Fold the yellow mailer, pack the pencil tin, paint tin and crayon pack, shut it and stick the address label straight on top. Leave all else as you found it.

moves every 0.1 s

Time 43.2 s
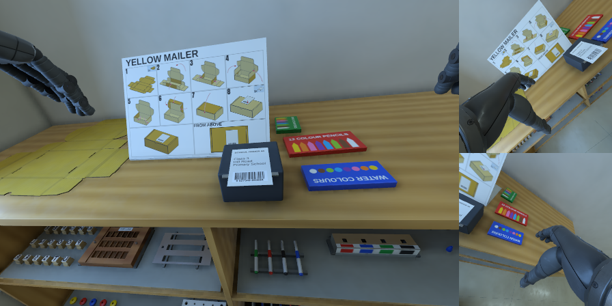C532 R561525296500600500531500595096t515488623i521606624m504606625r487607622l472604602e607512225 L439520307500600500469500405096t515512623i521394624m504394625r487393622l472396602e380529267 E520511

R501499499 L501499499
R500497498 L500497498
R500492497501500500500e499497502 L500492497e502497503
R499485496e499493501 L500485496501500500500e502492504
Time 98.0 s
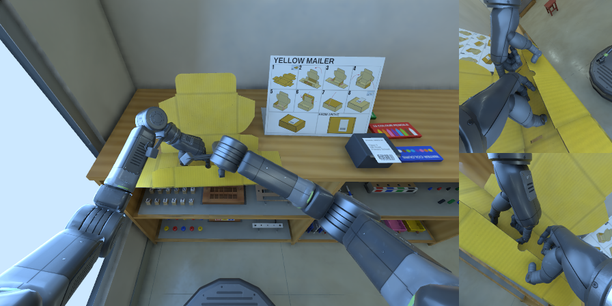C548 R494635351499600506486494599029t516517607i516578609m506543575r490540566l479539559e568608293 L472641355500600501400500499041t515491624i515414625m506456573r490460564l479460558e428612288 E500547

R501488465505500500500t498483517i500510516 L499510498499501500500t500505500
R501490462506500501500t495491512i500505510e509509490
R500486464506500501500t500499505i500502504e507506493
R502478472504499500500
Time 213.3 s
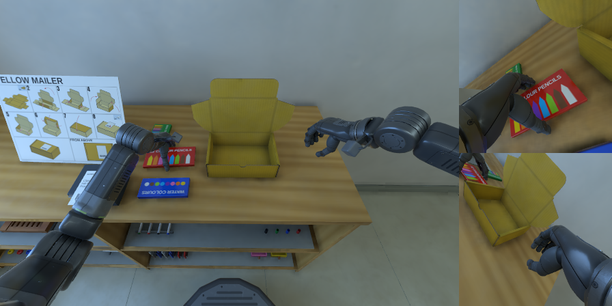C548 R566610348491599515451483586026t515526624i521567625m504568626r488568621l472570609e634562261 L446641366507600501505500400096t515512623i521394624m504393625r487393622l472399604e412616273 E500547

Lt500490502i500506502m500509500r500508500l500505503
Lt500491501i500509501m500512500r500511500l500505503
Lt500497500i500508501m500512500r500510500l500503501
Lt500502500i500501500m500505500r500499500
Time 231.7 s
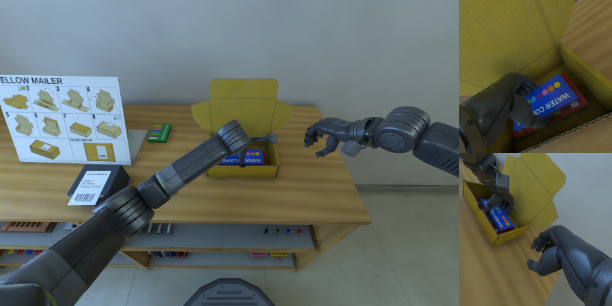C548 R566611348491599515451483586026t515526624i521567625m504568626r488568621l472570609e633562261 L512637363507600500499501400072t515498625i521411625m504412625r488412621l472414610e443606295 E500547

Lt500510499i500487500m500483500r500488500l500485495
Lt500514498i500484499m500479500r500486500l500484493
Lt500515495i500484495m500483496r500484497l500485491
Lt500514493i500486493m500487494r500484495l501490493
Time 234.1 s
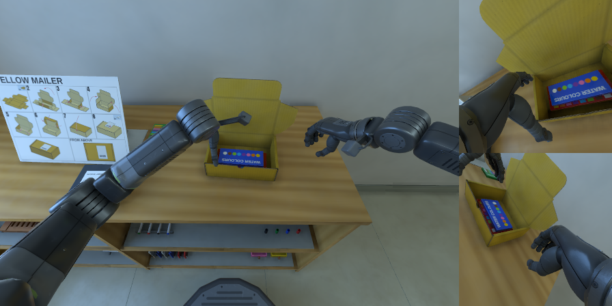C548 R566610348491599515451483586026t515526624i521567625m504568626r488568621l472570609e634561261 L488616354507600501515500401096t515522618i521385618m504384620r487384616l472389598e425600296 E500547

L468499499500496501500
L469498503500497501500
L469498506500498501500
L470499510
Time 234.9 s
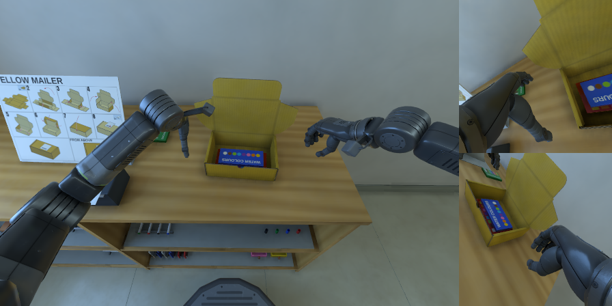C548 R566610348491599515451483586026t515526624i521567625m504568626r488568621l472570609e634561261 L465616364503600501516500401096t515522617i521385618m504384620r487384616l472389598e411598291 E500547

L475499524500504502500
L475499524500504502500
L475499525501504502500
L476498525501504502500
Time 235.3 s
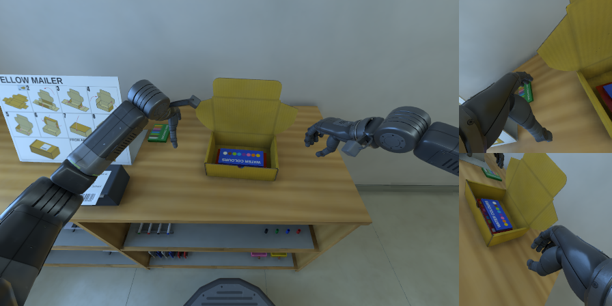C548 R566610348491599515451483586026t515526624i521567625m504568626r488568621l472570609e634561261 L455616374500600500511500401096t515522617i521385618m504384620r487384616l472389598e409594292 E500547

L475498525500504502500
L475499524500504502500
L475499524501504502500
L476499524501504502500
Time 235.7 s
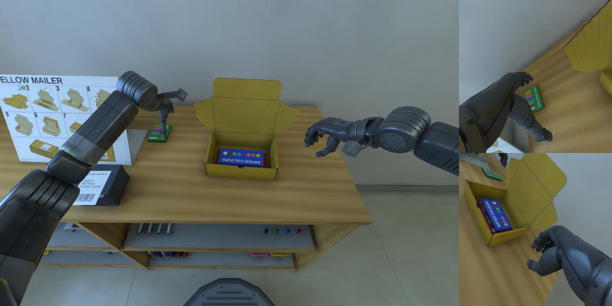C548 R566610348491599515451483586026t515526624i521567625m504568626r488568621l472570609e634561261 L447616383498600500506500400096t515522617i521385618m504384620r487384616l472389598e408590294 E500547

L475498525501504502500
L476499525500504502500
L476499525500504502500
L478502523500504502500
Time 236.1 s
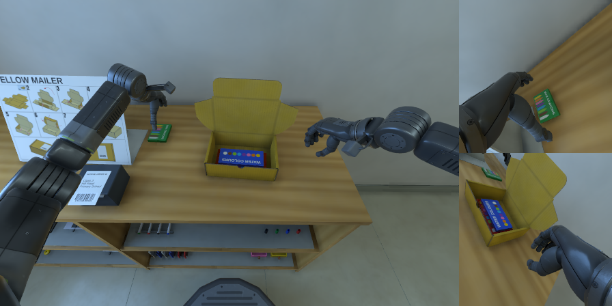C548 R566610348491599515451483586026t515526624i521567625m504568626r488568621l472570609e634561261 L436616395495600499499499400096t515522617i521385618m504384620r487384616l472389598e410585298 E500547

L480507519501503502500
L486515513
L493523506501501501500
L497523501
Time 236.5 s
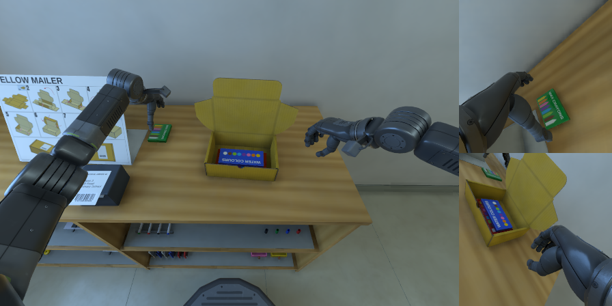C548 R566610348491599515451483586026t515526624i521567625m504568626r488568621l472570609e634561261 L431623400493600500496500400096t515522617i521384618m504384620r487384616l472389598e413584300 E500547

L499513499
hold
L500499499
hold
L500502499
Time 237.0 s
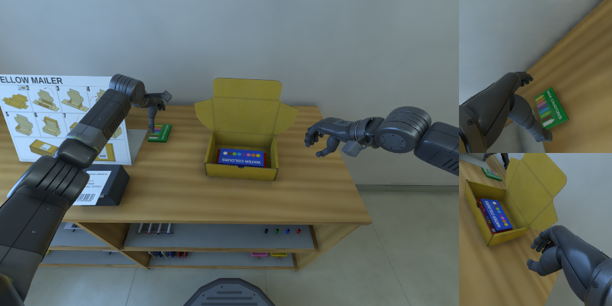C548 R566610348491599515451483586026t515526624i521567625m504568626r488568621l472570609e634561261 L431626400493600500496500400096t515522617i521384618m504384620r487384616l472389598e414586300 E500547

L500514498
L500526496500499500500
L500529496
L500524498
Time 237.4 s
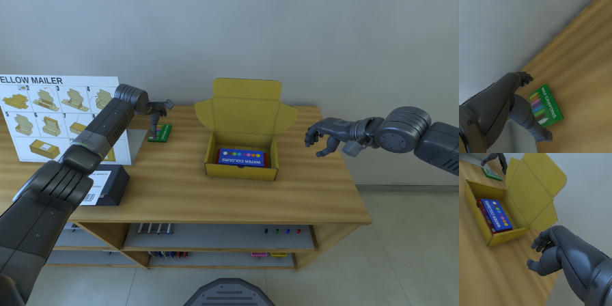C548 R566610348491599515451483586026t515526624i521567625m504568626r488568621l472570609e634561261 L431633399493600500497500400096t515522617i521384618m504384620r487384616l472389598e415589298 E500547

L500519499
L500517499
L500510499
L500503499
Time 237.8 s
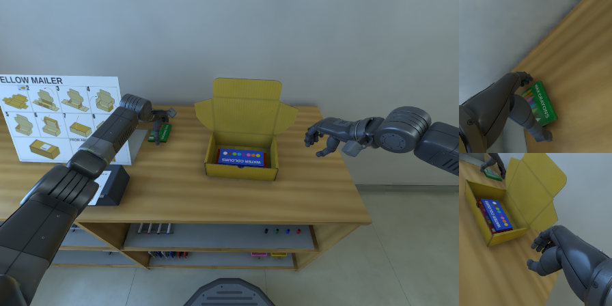C548 R566610348491599515451483586026t515526624i521567625m504568626r488568621l472570609e634561261 L431641399493600500497500400096t515522617i521384618m504384620r487384616l472389598e416591298 E500547

hold
hold
Lt500497502i500502502m500503502r500503502l500508505
L499499499t500492505i500508505m500509505r500509505l500510506
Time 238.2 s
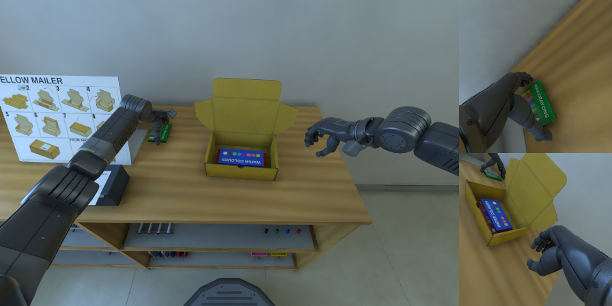C548 R566610348491599515451483586026t515526624i521567625m504568626r488568621l472570609e634561261 L431641399493600500497500400096t515521619i521385619m504386621r487385617l473395602e416591298 E500547

Lt500489506i500512507m500512505r500513505
Lt500488505i500514505m500512503r500512503l499504502
Lt500488502i500512502m500511501r500510501
Lt500488503i500504501m500500501r500503500l499497498
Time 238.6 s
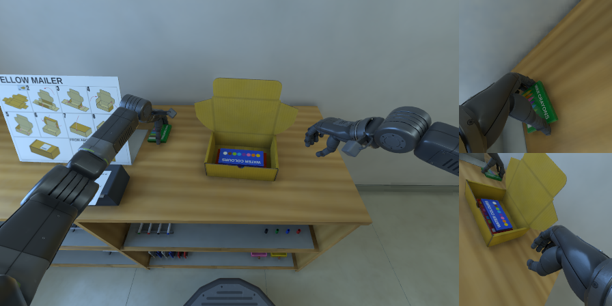C548 R566610348491599515451483586026t515526624i521567625m504568626r488568621l472570609e634561261 L431641399493600500497500400096t515513622i521399625m504399625r487399621l473405607e416591298 E500547

Lt501468505i500510502m500502501r500502501
Lt502450503i499519504m500508501
Lt502450501i499525504m500513501r500509502
Lt501450499i499531504m500518500l499497499
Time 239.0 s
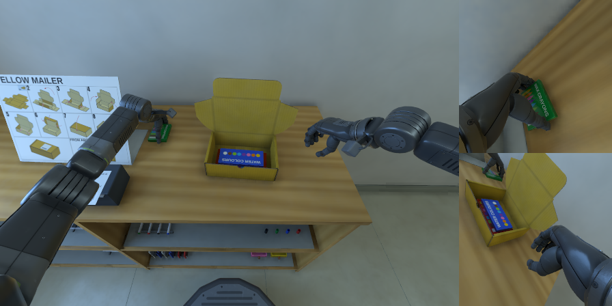C548 R566610348491599515451483586026t515526624i521567625m504568626r488568621l472570609e634561261 L431641399493600500497500400096t516506625i521395624m504396625r487396621l473403606e416591298 E500547

Lr501511502l499499500
Lr501510502
hold
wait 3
L500499499
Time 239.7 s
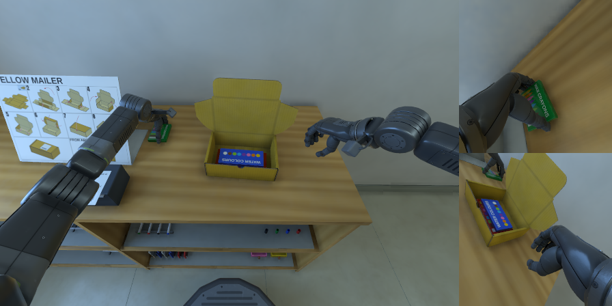C548 R566610348491599515451483586026t515526624i521567625m504568626r488568621l472570609e634561261 L431641399493600500497500400095t515507625i520397625m504397625r487397622l472403606e416591298 E500547

L500489499
L499477499t500450499i500529504
L499466499
L499463499
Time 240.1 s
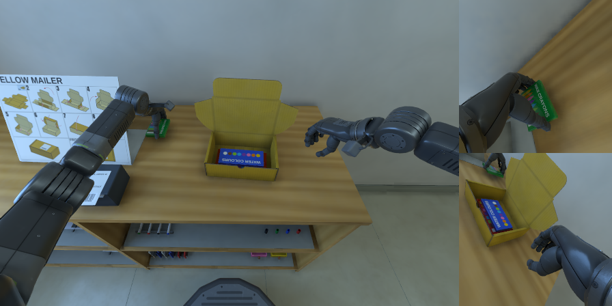C548 R566610348491599515451483586026t515526624i521567625m504568626r488568621l472570609e634561261 L431632399493600500497500400095t516507625i521397625m504397625r487397622l472403606e415589298 E500547

L501463498
L503466497500500499500e494486503
L507472495500500498500t498450499
L510479492500500497500
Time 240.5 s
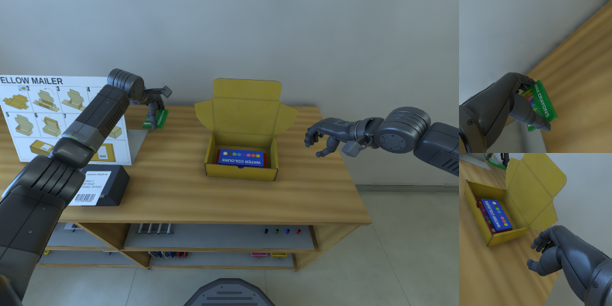C548 R566611348491599515451483586026t515526624i521567625m504568626r488568621l472570609e634561261 L433620398495600501497500400095t515507625i521397625m504397625r487397622l472403606e412585299 E500547

L517486488500500496500
L522492484500500495500
L526497482499500494500
L526500480499499494500
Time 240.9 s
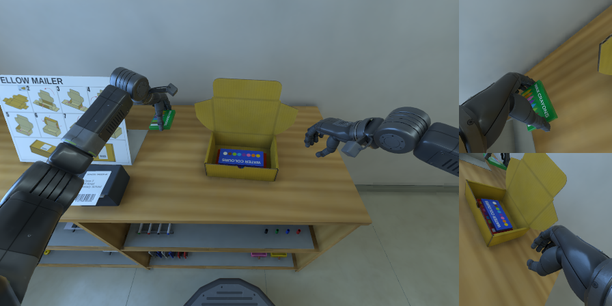C548 R566611348491599515451483586026t515526624i521567625m504568626r488568621l472570609e634561261 L443618392502600500498500400095t515507624i521397625m504397625r487397622l472403606e411587297 E500547

L526500478500499495500
L524501476500499496500
L522500473500498497500
L519500471499498498500
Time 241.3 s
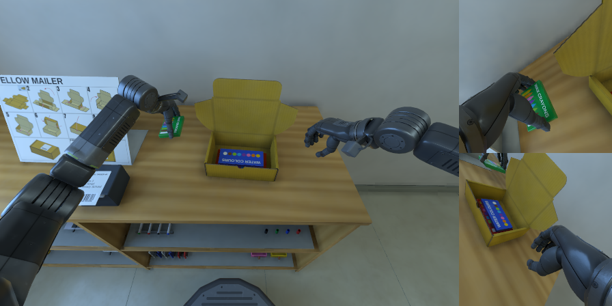C548 R566611348491599515451483586026t515526624i521567625m504568626r488568621l472570609e634561261 L453618382506600501500501400095t515507624i521397625m504397625r487397622l472403606e409593294 E500547

L518500470500498499500
L517501469500498499500
L518501470500498500500
L518500472499498500500
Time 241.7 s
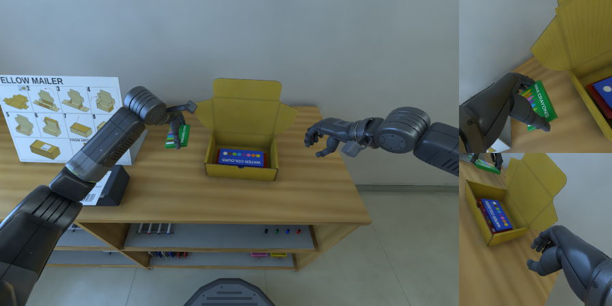C548 R566611348491599515451483586026t515526624i521567625m504568626r488568621l472570609e634561261 L460619370507600501503501400095t515507624i521397625m504397625r487397622l472403606e408597290 E500547

L521499475499498501500
L523499479e507503502
L526499483
L527499486500500502500
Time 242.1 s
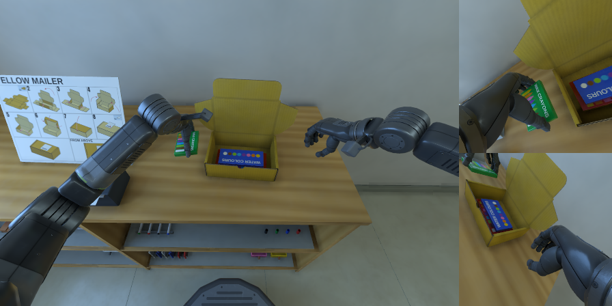C548 R566611348491599515451483586026t515526624i521567625m504568626r488568621l472570609e634561261 L468619363506600501505501400095t515507624i521397625m504397625r487397622l472403606e410599290 E500547

L530498490
L532498493499501503500
L533497496499501503500t498451500
L534497498500501503500
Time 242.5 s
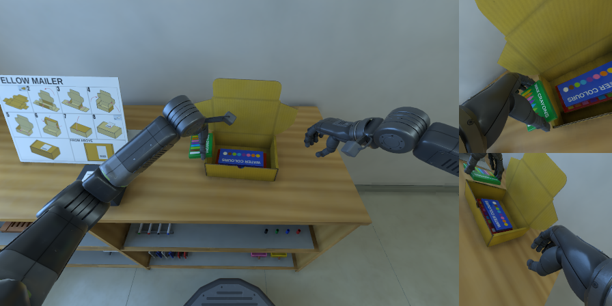C548 R566611348491599515451483586026t515526624i521567625m504568626r488568621l472570609e634561261 L482618360502600500504500400095t514508624i521397625m504397625r487397622l472403606e420600294 E500547

L536497499500502502500
L536498499500502503500
L535498499t501450500m501515501
L535497499501501503500
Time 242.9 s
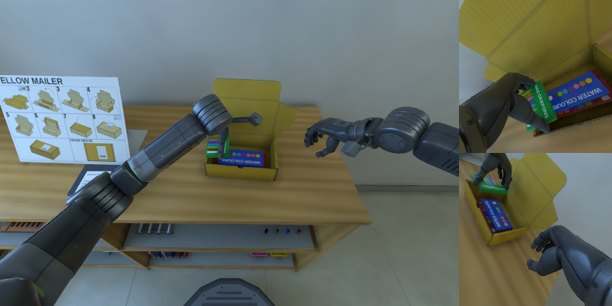C548 R566611348491599515451483586026t515526624i521567625m504568626r488568621l472570609e633561261 L497618361499600500502500400095t513508624i521398625m504398626r487397622l472403606e432599299 E500547

L535497500501501503500e530491511
L535497499500502503500
L535497499500502502500t502450500m500515500
L533497499500501502500
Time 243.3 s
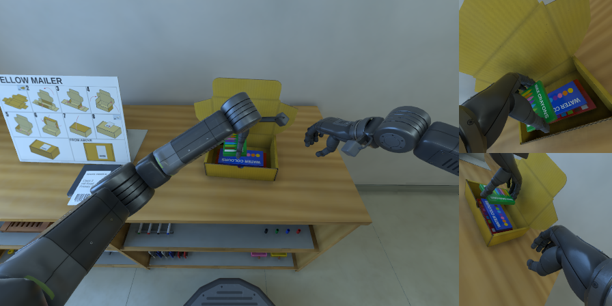C548 R566610348491599515451483586026t515526624i521567625m504568626r488568621l472570609e633561261 L511617361494600500500500400095t513508624i521398625m504398626r488397622l472403606e444595302 E500547

L521498499
L508498499
Lt503450500
hold
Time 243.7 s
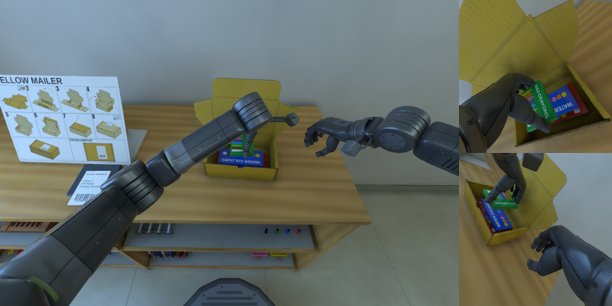C548 R566610348491599515451483586026t515526624i521567625m504568626r488568621l472570609e633561261 L515617361493600500500500400095t515508624i521398625m504398626r488398622l472403606e450594303 E500547

hold
L501510500500505500500
L502522501500509500500
L501531501500507500500
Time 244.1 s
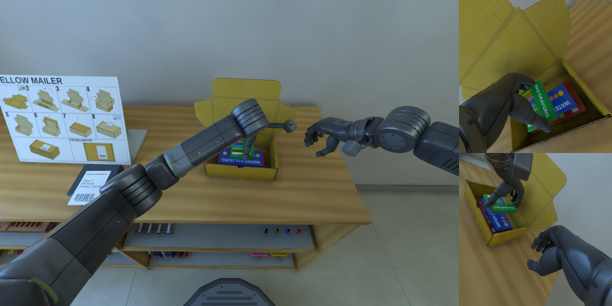C548 R566610348491599515451483586026t515526624i521567625m504568626r488568621l472570609e633561261 L515623361493600500492500400095t516508624i521398625m504398626r487398622l472403606e449595302 E500547

L500532501
L499527500
L499518499
L499508499
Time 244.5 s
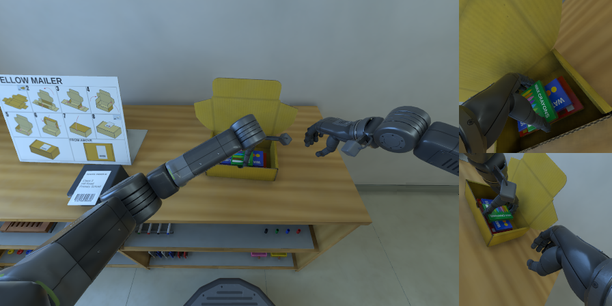C548 R566610348491599515451483586026t515526624i521567625m504568626r488568621l472570609e633561261 L516632361493600500492500400095t516508624i521398625m504398626r487398622l472403606e448600299 E500547

hold
hold
R496490501501504500500 L499500499t499475503i499514503m500507500r500504501
R493482503501509500500 Lt499500500i500501500m500501500r500500501
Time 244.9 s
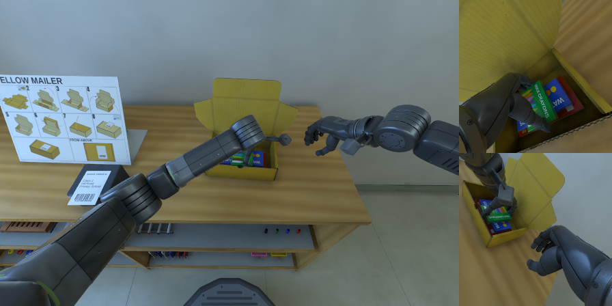C548 R566609348492598515453483587026t515526624i521567625m504568626r488568621l472570609e633561262 L516633362494600500492500400096t515509624i521397625m504398626r487398622l472403606e448600299 E500547

R491477504500511500500 Lt500501500i500499500m500499500r500499500
R491477504500511500500 Lt500501500i500499500m500498500r500498500l500498499
R491477503500511500500 Lt501500500i500498500m500498500r500498500l500497499
R491476503500511499500 L499497499t500501500i500499500m500497500r500497500l500497498
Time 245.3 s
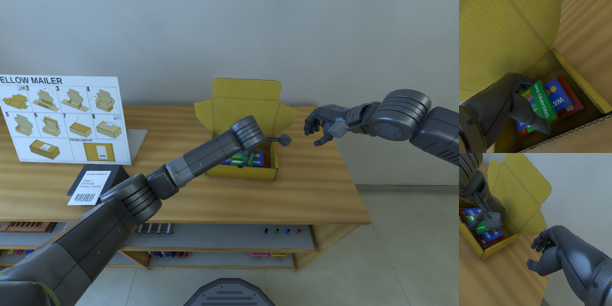C548 R562600350494598517469482593026t515526624i521567625m504568626r488568621l472570609e631560266 L516633361493600501492500400096t516512623i521395624m504395626r487395622l472401605e448600299 E500547

R492477503500511499500 L499485499t500504498i500496498m500495498r500495498l500493496e499492505
R491476504500511500500 L498470498i500496498l500493496
R491477504500512500500 L494460493501501500500i500497498l500494496
R491477504500512500500 L487459489501503500500
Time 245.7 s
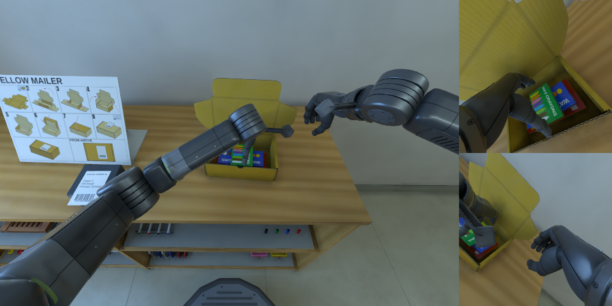C548 R560591352497598517484483597026t515526624i521567625m504568626r488568621l472570609e628559272 L514622360493600501491501400096t516516621i521395624m504391624r487390620l472394601e447597301 E500547

R491477503500511500500 L470469489502508498500
R491477503500511499500 L454482491503512497500
R490477504500511499500 L444491492503514497500e436505485
R488477505499510500500 L443493492503515497500e435502481
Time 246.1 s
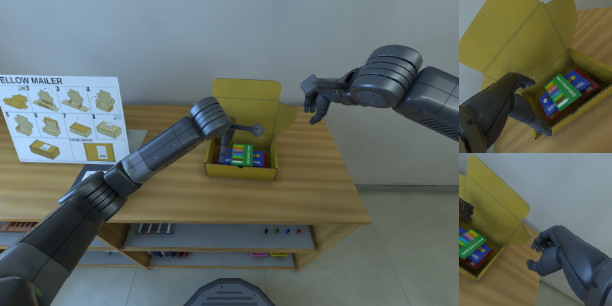C548 R556582354500598517499483598026t515526624i521567625m504568626r488568621l472570609e624556280 L497615357498600506475506403096t516515621i521395624m504391624r487390620l472393600e429598299 E500547

R485478508500509500500 L442493493503515496500e435499475
R479481511500508500500 L443493492503515496500
R471482515500505499500 L442492493504515496500
R464483519500503499500e464487533 L442493493504515497500
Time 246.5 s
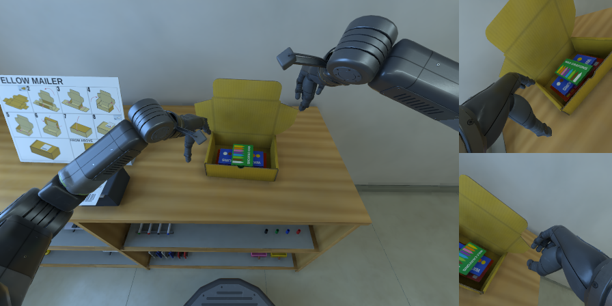C548 R547575360501599517508483598026t515526624i521567625m504568626r488568621l472570609e615552290 L475613354504599512455512411096t516515621i521395624m504391624r487390620l472393600e404597287 E500547

R457484523e459485533 L441493493504515496500
R454484525 L446493493503514496500
R452484527 L465494495502509497500
R452486527 L486498497
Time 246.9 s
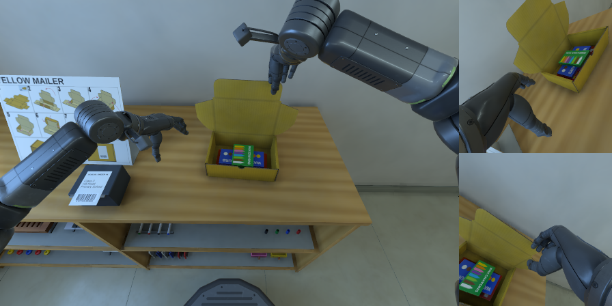C548 R529569370502599516509484598026t515526624i521567625m504568626r488568621l472570609e598547303 L458611353511598514443518420096t515516621i521395624m504391624r487390620l472393600e387591273 E500547

R453486527
R457487525
R472491515
R489495505 L501498499
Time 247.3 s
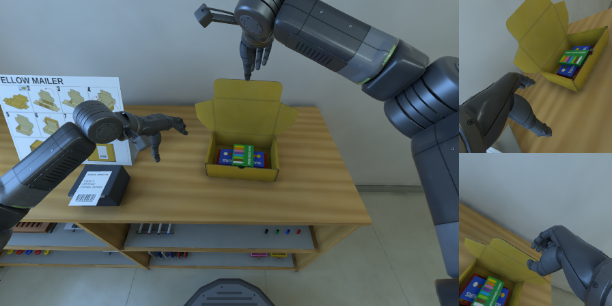C548 R515565378503599516509484598026t515526624i521567625m504568626r488568621l472570609e580544310 L458611352511598514443518420096t516516621i521395624m504391624r487390620l472393600e387591273 E500547

hold
hold
hold
hold
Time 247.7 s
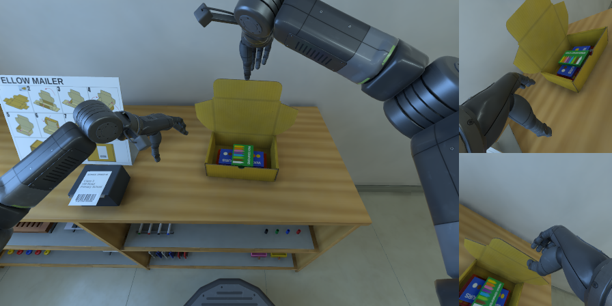C548 R515565379502599517509483598026t515526624i521567625m504568626r488568621l472570609e579544310 L458611352511598514443518420096t516516621i521395624m504391624r487390620l472393600e386591273 E500547

hold
R501499498 L501499499
R502499498 L502499499
hold
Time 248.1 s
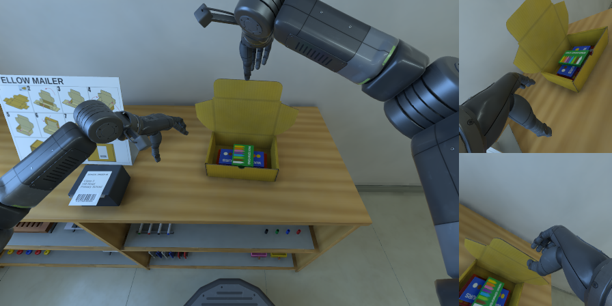C548 R515565378502599517509483598026t515526624i521567625m504568626r488568621l472570609e579544310 L458611352511598514443518420096t516516621i521395624m504391624r487390620l472393600e387591273 E500547

hold
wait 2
Lt500499500i501497498r500501500
Lt500499501i502497499m501501500r500520501l501508504
Lt500498501i502498499m502502501r501551489l502534507
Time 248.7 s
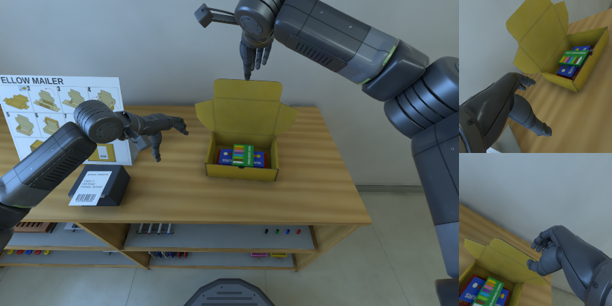C548 R515565379502599517509483598026t515526624i521567625m504568626r488568621l472570609e579544310 L458611353511598514443518420096t515515622i522395624m505391624r487404621l472399603e387591273 E500547

Lt500497502i502499500r502564460l506562487
Lm501502501r502543450l506556460
Lr501516464l502529457
hold
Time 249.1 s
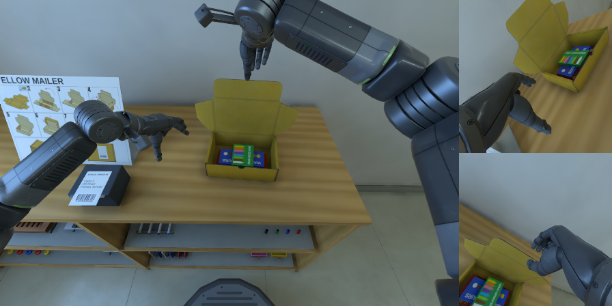C548 R515565378502599517509483598026t515526624i521567625m504568626r488568621l472570609e579544310 L458611353511598514443518420096t516512623i523395624m506393625r489460572l478461565e387591273 E500547

Lr501501494l501499492
Lr501500495
Rt500496501i500506501m500502500r500499500 Lr500499497l501500498
Rt500484502i501518502m501512501r500488493l502495499 Lr500500499
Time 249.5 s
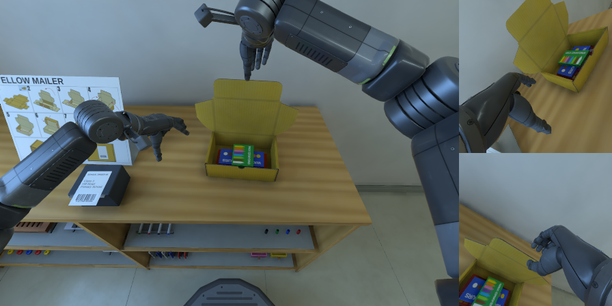C548 R515565379502599517509483598031t515524625i521571626m504569626r488567621l472570609e579544310 L458611353511598514443518420096t516512623i523395624m506393625r490459566l479461561e387591273 E500547

Rt500471501i502529501m501525502r501475476l505480489
Rt500468498i502528499m502532500r502474456l507471471 Ll500500499
Rt500477496i501518497m502526498r501486458l505477461
Ri501510497r500499475l502490467
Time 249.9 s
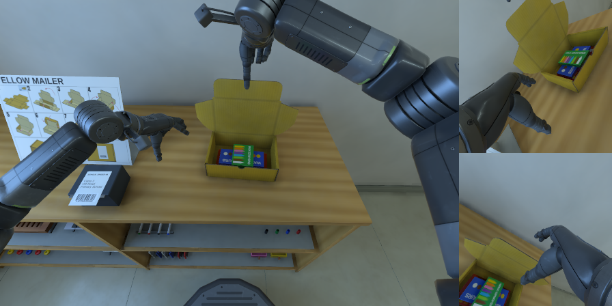C548 R515565378502599517509483598096t515490624i523602625m506603626r490539573l479539574e579544310 L458611353511598514443518420096t516512623i523395624m506393625r490460566l479461560e387591273 E500547

Rr500502489l500499480
Rr501501496
Rr501500498l500501497
Rr500500499l501500498
Rr500500499
Rl500500499
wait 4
R501501500t500502501i500498501m500499500 Lt499498500i500501500m500501500
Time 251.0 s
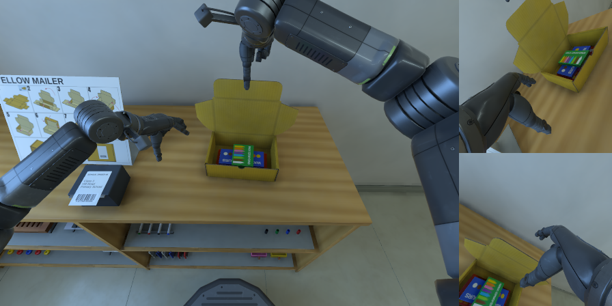C548 R515565379502599517509483598096t515488623i524606624m506606625r490540566l478539559e579544310 L458611353511598514443518420096t516512623i523395624m506393625r490460567l479461560e387591273 E500547

R502509508498500501500t500512502i500489502m500494500e497500501 Lt499489501i500506501m500507500
R503519515496500501500t500517501i500484501m500488500e495506502 Lt500484501i500511501m500512500
R503521512m500488500 Lt500485501i500514501m500513501
R502520504t500510499i500491499m500488500 Lt500487500i500511500m500513500
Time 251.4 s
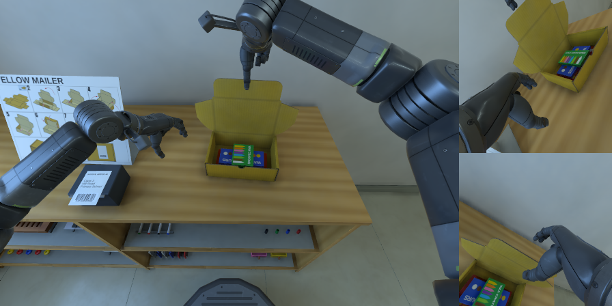C548 R515570382501599513509487599078t515502625i524592626m506597625r490540566l478539559e578546311 L458611353511598514443518420080t515499624i523404626m506403625r490460567l479461560e387591273 E500547

R502516499t500510500i500489500m500488500 Lt500486500i500510500m500512500
R502515498t500514500i500487500m500488500 Lt500486500i500510500m500512500
R501509498t500513500i500487500m500488500 Lt500489500i500511500m500512500
Rt500510500i500488500m500488500 Lt500498500i500511500m500512500
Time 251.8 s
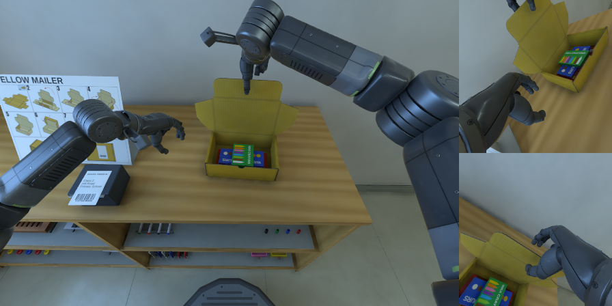C548 R515577383501599513509487599046t515518624i524576625m506580625r490540566l478539559e579549311 L458610352511598514443518420046t515481624i523420626m506421625r490460567l479461560e387591273 E500547

Rt500509500i500490500m500488500 Lt500498500i500505500m500505500
R501499499t500507500i500495500m500493500 Lt500498500i500505500m500504500
Rt500502500i500497500m500495500 Lt501490498i500505499m500504499r500500499l500500499
Ri499500500m500499500 Lt500499500i500503500m500502500l500501500
